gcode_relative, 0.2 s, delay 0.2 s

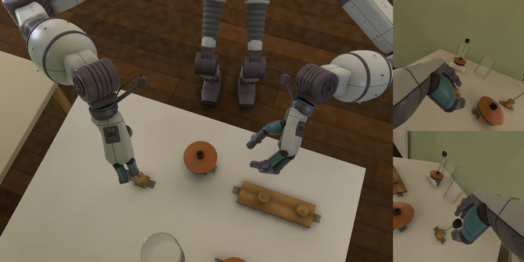R 805 -235 1011, -1 0 -100, 97 26 0, 42, tips 21 26 153, 34 89 154, 9 89 154. L 735 96 951, 22 -72 -66, -96 -29 -1, 36, tips 21 -29 153, 30 -86 154, 6 -86 154. Base. Camera 1139 17 2011, -40 -8 -92, -11 99 -4

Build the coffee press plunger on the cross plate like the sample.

T1 G91 G1 X0.2 Y0.1 Z-1.0 A0.0 B0.0 C0.0 S42.0
T1 M100 (index) 0.0 -0.9 0.0
